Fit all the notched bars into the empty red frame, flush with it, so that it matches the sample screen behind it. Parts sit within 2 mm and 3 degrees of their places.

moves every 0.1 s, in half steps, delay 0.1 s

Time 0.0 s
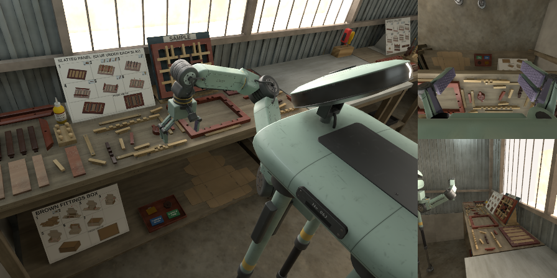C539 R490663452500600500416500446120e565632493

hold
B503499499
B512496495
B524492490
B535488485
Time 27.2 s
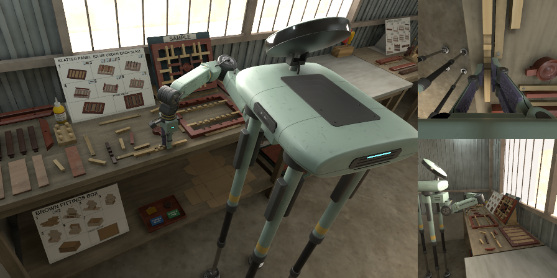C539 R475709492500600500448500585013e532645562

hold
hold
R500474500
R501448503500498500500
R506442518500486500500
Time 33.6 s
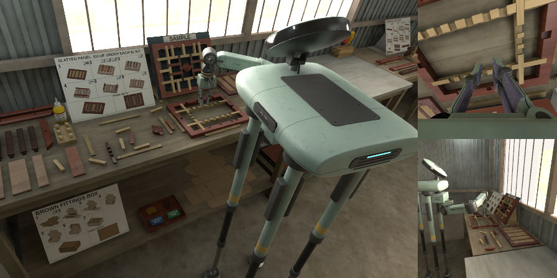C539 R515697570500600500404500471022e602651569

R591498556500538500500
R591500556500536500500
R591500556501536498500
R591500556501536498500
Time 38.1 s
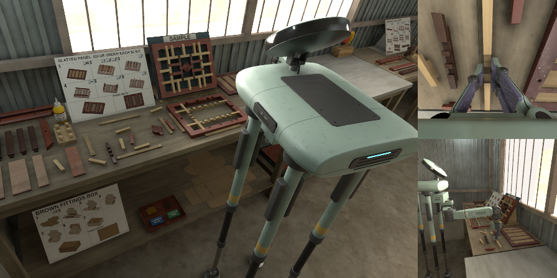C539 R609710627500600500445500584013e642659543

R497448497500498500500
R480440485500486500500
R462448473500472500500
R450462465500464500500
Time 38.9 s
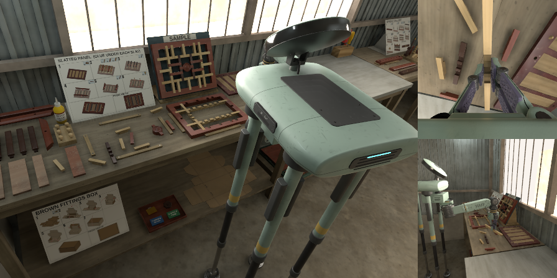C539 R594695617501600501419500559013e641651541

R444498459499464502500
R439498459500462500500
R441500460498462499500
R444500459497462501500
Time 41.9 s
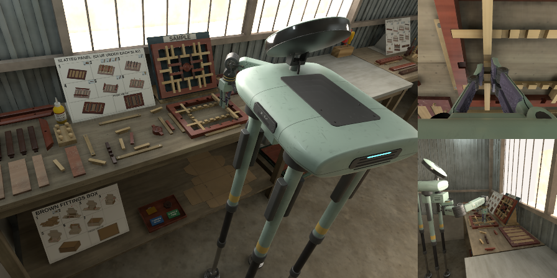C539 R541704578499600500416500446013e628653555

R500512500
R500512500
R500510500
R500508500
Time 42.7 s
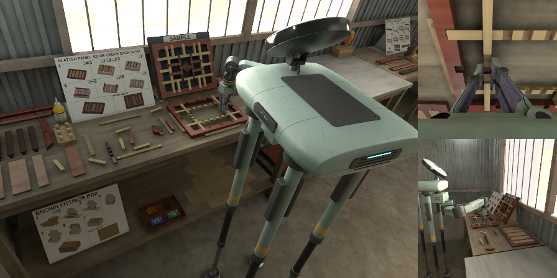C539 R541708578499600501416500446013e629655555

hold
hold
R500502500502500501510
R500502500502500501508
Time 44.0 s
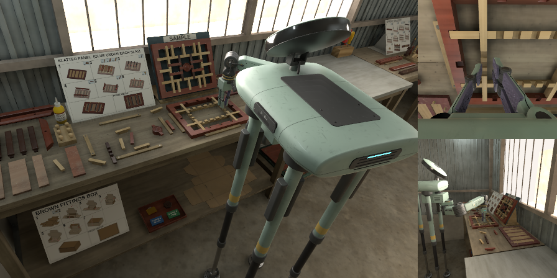C539 R538701575499600501416500446022e626650556

R415486429
R414494426e419466531
R415498425
R416498427
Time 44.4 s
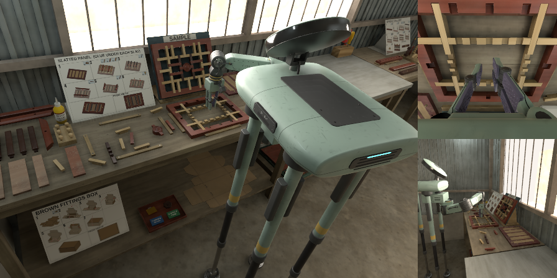C539 R520697560500600501416500446022e610643563

R419500431e405494529
R416500427499502502500e393510531
R416502427e391504521
R417500430e392494508
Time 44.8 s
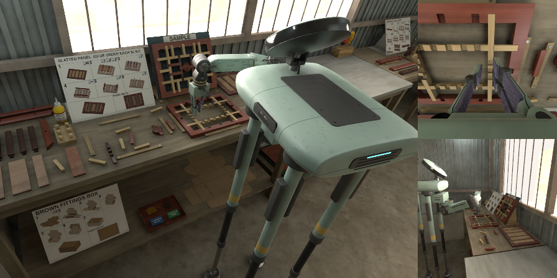C539 R502697544500600501415501447022e588640569

R416500427e384512507
R416500427e383516500
R417500430498502499500e388502487
R415500429
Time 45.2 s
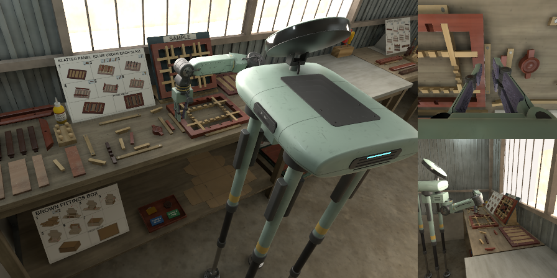C539 R481697527500600501415501447021e557641569

R416500427
R418500428
R416500427
R417500430
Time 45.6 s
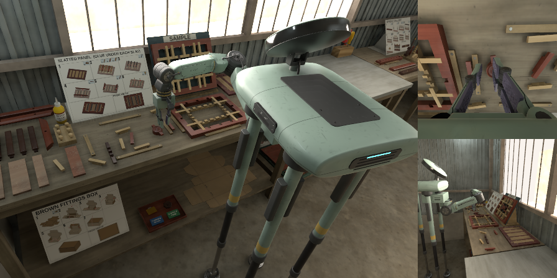C539 R465697513501600500415501448022e539640563

R417500430
R415500429
R417500430
R415500429
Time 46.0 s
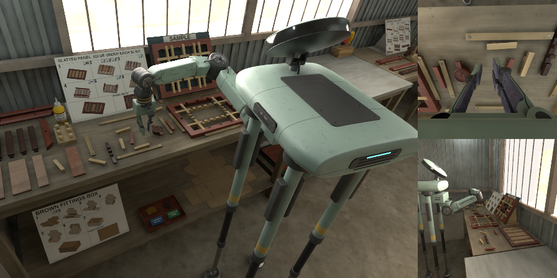C539 R445697495501600500415501448022e514641547

R415502429501502503500
R420504433
R423506437
R436510451
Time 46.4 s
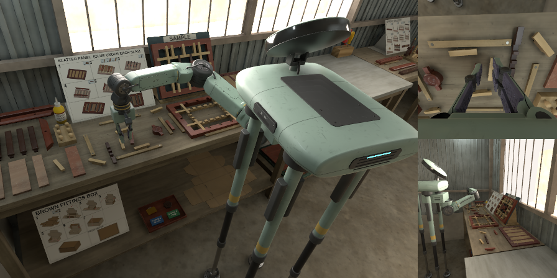C539 R429697481501600501414501449022e502643533

R451512462
R471516477
R484516491
R494512499
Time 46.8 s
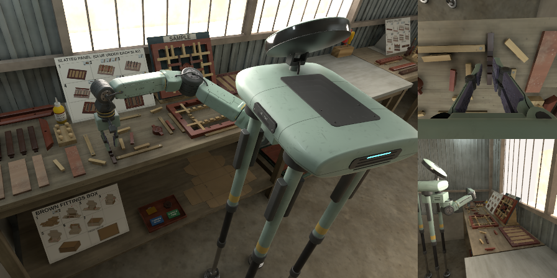C539 R418700472501600501414501449022e493646521

R497508501499500502500
hold
R499502502
hold
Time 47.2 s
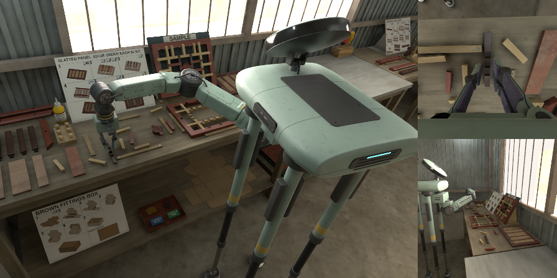C539 R417702472500600500414500449022e493647521

hold
R499514502
R498526504500502500500
R498532504
R499530502
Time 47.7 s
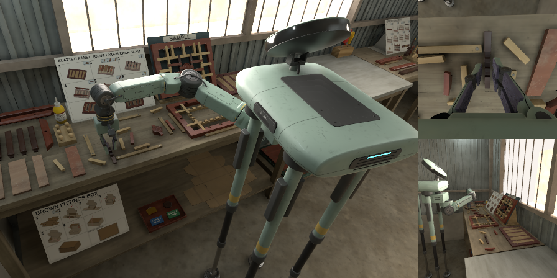C539 R417705472500600500414500449022e493648521

R500524500
R500516500
R500510500
hold
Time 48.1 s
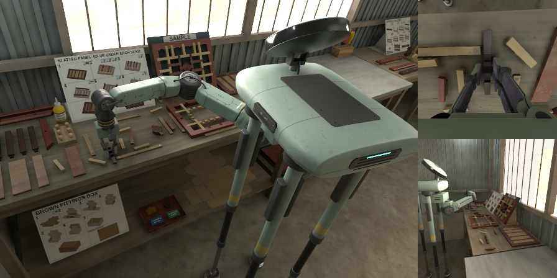C539 R417710472500600500414500450021e493651522

hold
R500498500500500500479
hold
R500500500
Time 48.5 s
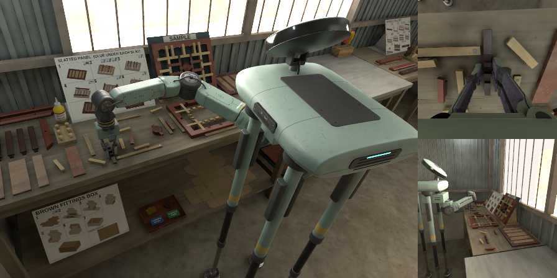C539 R417710472500600500414500450019e493651522

hold
hold
hold
hold
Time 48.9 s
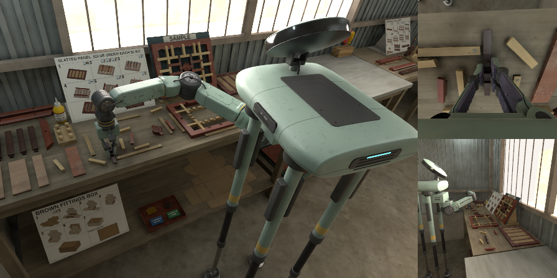C539 R417710472500600500414500450014e493651522

hold
R500476500
R503450503
R523436523
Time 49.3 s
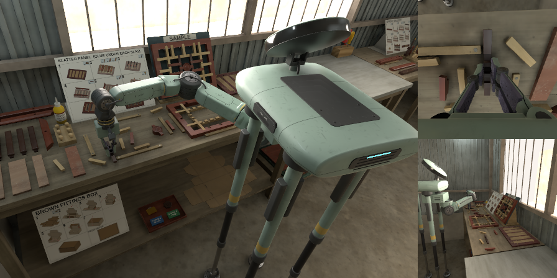C539 R417705473500600500414500450014e493649522

R547440544
R565458561
R573476568
R576488572e568478579
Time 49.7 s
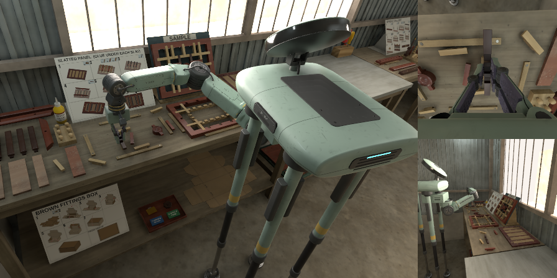C539 R428696482499600500414499450014e501643532

R580494573499498497500e576480578
R582498574
R580500573
R579500575501500498500
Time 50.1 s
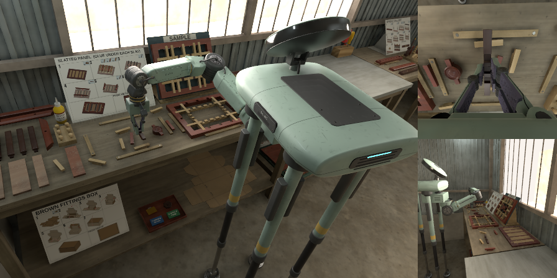C539 R445695498499600500414499449014e516639549

R578500572
R582500574501498498500
R582500574
R578500572
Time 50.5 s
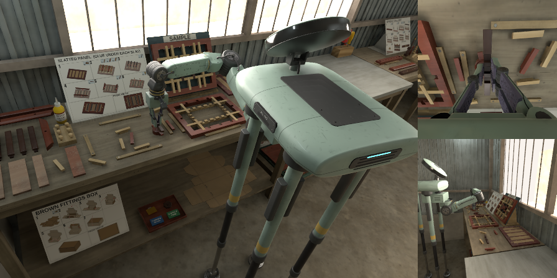C539 R462695514499600501415499448014e536639561

R580502573
R580502573
R580500573501498498500
R580500573
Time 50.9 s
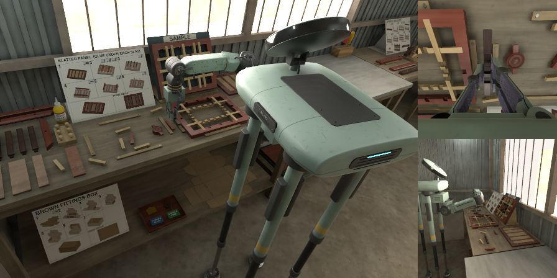C539 R481695531499600501415500448014e562641570

R580500573
R580502573
R576504572
R573508568
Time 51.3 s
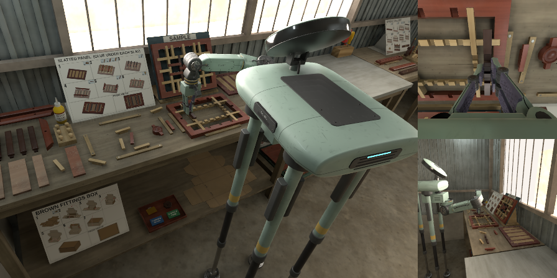C539 R496695545499600501415500447014e579645572

R568512564500498500500
R556516552
R544520540
R527522524503500499500
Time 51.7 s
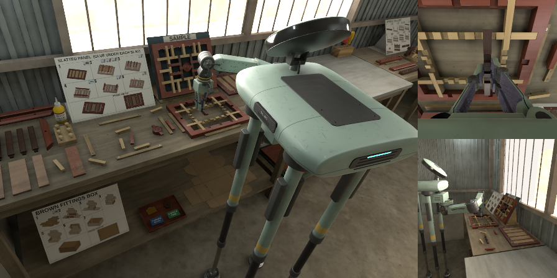C539 R509698558499600500416499447014e597650570

R512522512
R503518503
R500514500
R500510500
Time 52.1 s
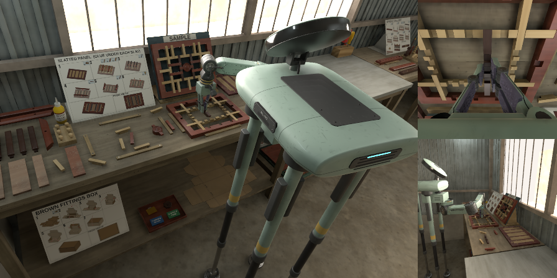C539 R512702560499600501416500446014e602653570

R500508500
R500506500
hold
R500502500
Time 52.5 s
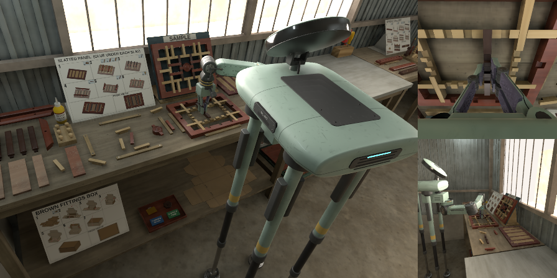C539 R512704560499600501415500447014e602654570

hold
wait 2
R500504500
R500510500
R501512498
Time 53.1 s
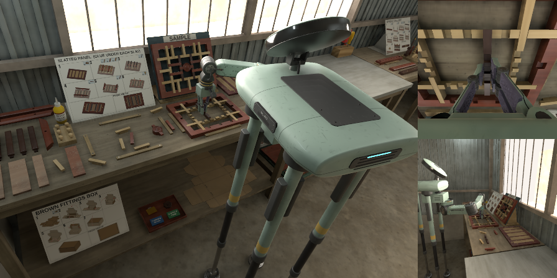C539 R512705560499600501415500447014e602655570

R501510498
R500510500
R500510500
R500510500
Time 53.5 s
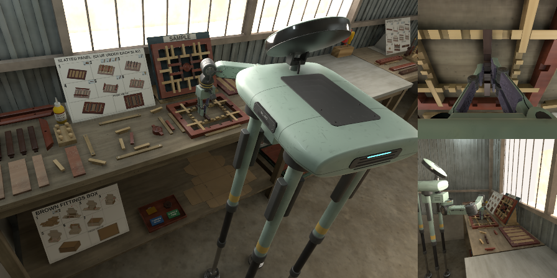C539 R512707560499600501415500447014e602656570

R500510500
R500510500
R500508500
hold
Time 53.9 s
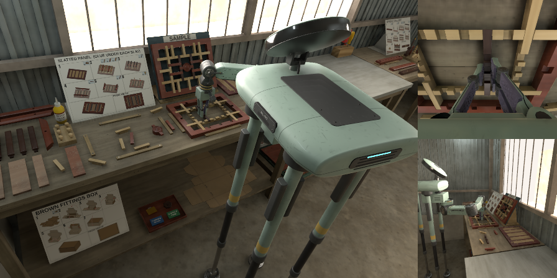C539 R512709560499600501415500447014e602657570

R500504500
hold
hold
R500502500500500500510
R500502500500500500508
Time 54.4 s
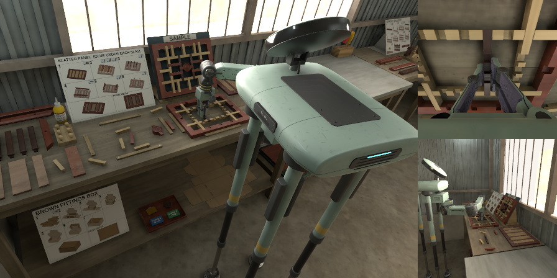C539 R512709560500600501415500447014e602657570

R498502499502500501500
hold
hold
hold
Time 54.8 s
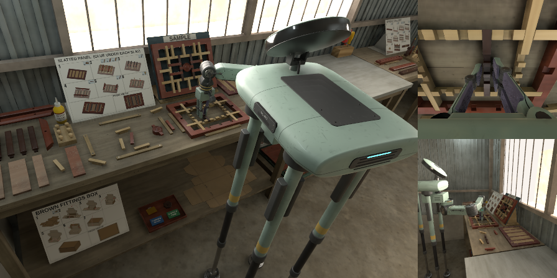C539 R512710560499600501415500447022e602657570

R502472501
R507448503500502500500
R532446516500514500500
R561456530500526500500
